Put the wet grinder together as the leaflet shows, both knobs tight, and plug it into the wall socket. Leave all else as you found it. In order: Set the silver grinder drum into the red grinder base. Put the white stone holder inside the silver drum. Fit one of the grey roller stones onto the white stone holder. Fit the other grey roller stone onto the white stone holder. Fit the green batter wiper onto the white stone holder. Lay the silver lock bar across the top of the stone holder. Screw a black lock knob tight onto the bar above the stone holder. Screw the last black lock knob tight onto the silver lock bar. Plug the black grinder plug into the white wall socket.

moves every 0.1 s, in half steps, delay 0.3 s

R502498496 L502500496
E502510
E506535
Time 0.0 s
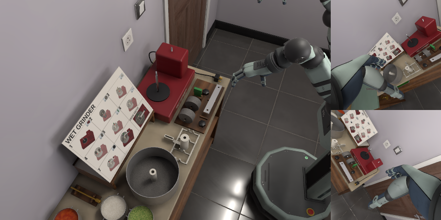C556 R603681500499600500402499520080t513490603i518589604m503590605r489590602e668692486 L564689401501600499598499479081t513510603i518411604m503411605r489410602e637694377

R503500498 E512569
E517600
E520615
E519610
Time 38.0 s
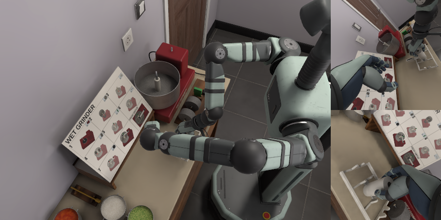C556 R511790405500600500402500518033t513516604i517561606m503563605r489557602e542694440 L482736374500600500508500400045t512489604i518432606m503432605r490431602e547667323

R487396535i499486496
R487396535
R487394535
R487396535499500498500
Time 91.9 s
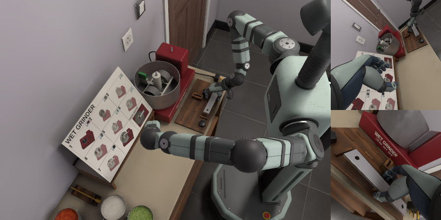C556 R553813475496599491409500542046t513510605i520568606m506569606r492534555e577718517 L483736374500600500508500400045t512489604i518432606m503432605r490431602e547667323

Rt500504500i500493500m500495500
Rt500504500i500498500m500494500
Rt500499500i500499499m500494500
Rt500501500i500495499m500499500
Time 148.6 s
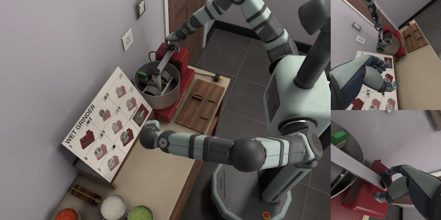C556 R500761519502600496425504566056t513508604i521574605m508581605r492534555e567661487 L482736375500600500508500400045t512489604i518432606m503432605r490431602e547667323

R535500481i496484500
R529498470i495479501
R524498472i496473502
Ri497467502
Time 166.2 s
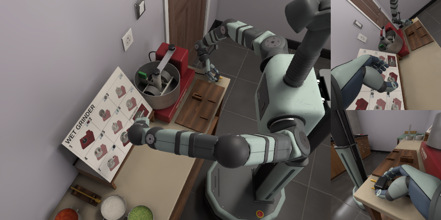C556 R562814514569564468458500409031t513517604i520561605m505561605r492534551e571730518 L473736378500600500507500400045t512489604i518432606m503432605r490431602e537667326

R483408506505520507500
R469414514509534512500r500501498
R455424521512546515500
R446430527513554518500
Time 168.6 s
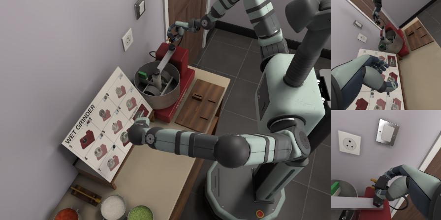C556 R497741518441578479444478580031t513517604i520561605m505561605r492536547e571652491 L473736378500600500507500400045t512489604i518432606m503432605r490431602e537667326

R444472455480554510500
R447476462484552508500
R453480471488546509500e463526448
R455484478492542507500t503518496e464532460
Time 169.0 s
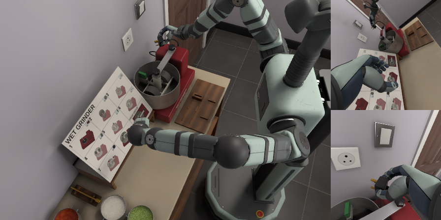C556 R484736507430571490477492597031t512517604i520561605m505561605r492536547e561649468 L473736378500600500507500400045t512489604i518432606m503432605r490431602e537667326

R458488484498540505500e459540460
R455488483500540506500
R453490483502538506500
R456490485501536504500
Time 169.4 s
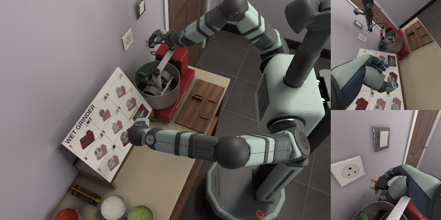C556 R474732501426567508510499600031t512517604i520561605m505561605r492536547e554653454 L473736378500600500507500400045t512489604i518432606m503432605r490431602e537667326

R463492486501530504500e457562482
R475494490501524504500e466552494
R490498497
hold
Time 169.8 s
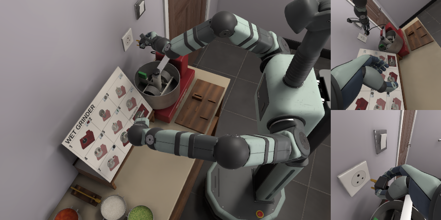C556 R464730498429565527536499593031t513517604i520561605m505561605r492536547e546664446 L473736377500600500507500400045t512489604i518432606m503432605r490431602e537667326

hold
hold
R503498501
Rt503519495m499489496
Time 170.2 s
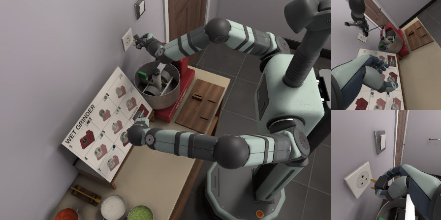C556 R461730497431564533543499590031t513517604i520561605m505561605r492536547e542670445 L473736378500600500507500400045t512489604i518432606m503432605r490431602e537667326

R498498501499502498500t503521495i499489497m499488496
R496496501497504499500
R493494503499504498500
R493494505499504498500m500489496
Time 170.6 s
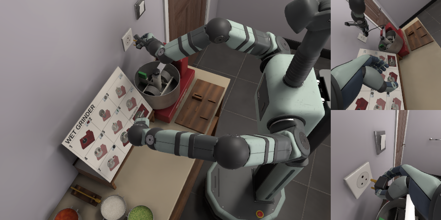C556 R461730497431564533543499590031t513517604i520561605m505561605r492536547e542670445 L473736378500600500507500400045t512489604i518432606m503432605r490431602e537667326

R493496503499504498500
R493498505
R494498507
R494498507
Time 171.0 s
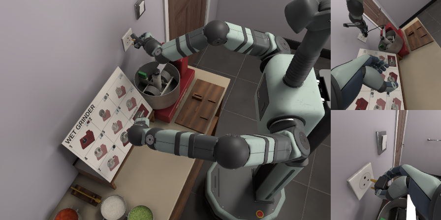C556 R459729498433566534545499589030t513517604i520560605m505560605r492536547e540672445 L473736378500600500507500400045t512489604i518432606m503432605r490431602e537667326

R493498505
R493498505
R494498507
R494498507
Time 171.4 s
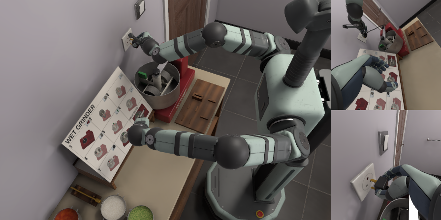C556 R457729499433566535546499589030t513517604i520560605m505560605r492536547e539675445 L473736378500600500507500400045t512489604i518432606m503432605r490431602e537667326

R494498507
R493498505
R495498504
R493498505
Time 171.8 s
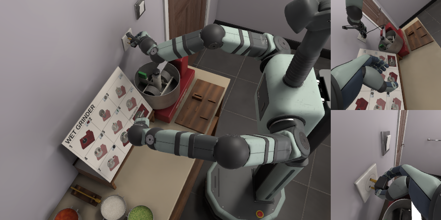C556 R455729500433566535546499589030t513517604i520560605m505560605r492536547e538677445 L473736378500600500507500400045t512489604i518432606m503432605r490431602e537667326

R489498506500500500500
R489498504
R489498504
R489498504
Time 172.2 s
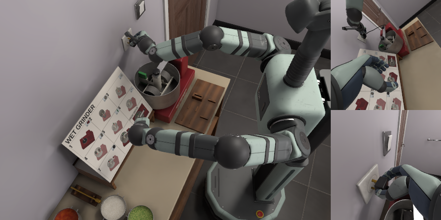C556 R453729501433566535546499589030t512517604i520560605m505561605r492536547e536680446 L473736378500600500507500400045t512489604i518432606m503432605r490431602e537667326

R491500504
hold
R500502500500500500500
hold
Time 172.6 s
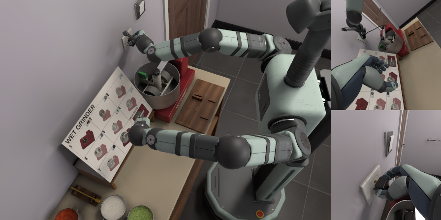C556 R452728502434566535547499589030t512518604i520561605m505561605r492536547e535683446 L473736377500600500507500400045t512489604i518432606m503432605r490431602e537667326

R498500501
hold
hold
hold
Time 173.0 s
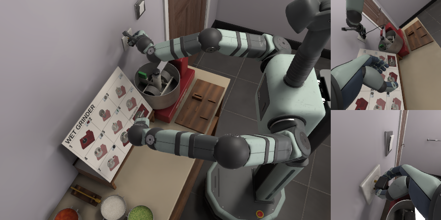C556 R452729501434566535547499588030t512518604i520561605m505561605r492536547e535683446 L473736378500600500507500400045t512489604i518432606m503432605r490431602e537667326

R503500501500500500500
hold
hold
hold
Rt503515497i499492499m500492498
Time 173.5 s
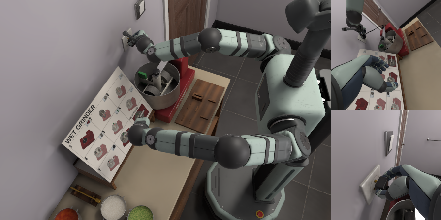C556 R452729501434566535547499588030t512517604i520561605m505561605r492536547e535682446 L473736378500600500507500400045t512489604i518432606m503432605r490431602e537667326

R500498500t501504500i500498500m500498500
R500498500501498502500t500499500i500501500m500501500
hold
Rt500499500
Rt500499500i500501500m500500499
Rt500497500i500503500m500503500
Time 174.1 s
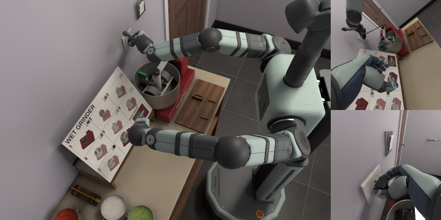C556 R452729501434566535547499588032t512517605i520561605m505562606r492536547e535682446 L473736378500600500507500400045t512489604i518432606m503432605r490431602e537667326

Rt500496500i500504500m500504500
hold
Ri500501500m500501500
Ri500499500
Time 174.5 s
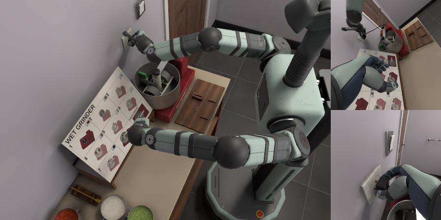C556 R451729502433566535546499589036t512515605i520564605m505564605r492536547e535682446 L473736378500600500507500400045t512489604i518432606m503432605r490431602e537667326

Rm500499500
hold
R506498500
R509500496500502500500
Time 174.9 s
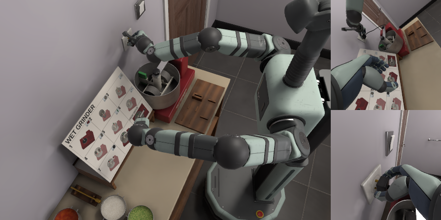C556 R451729501433566535546499589042t512512605i520566605m505567605r492536547e535682446 L473736377500600500507500400045t512489604i518432606m503432605r490431602e537667326

R518502491501510504500
R527506486505518507500
R532508482505520509500i500499500
R528506483505518509500
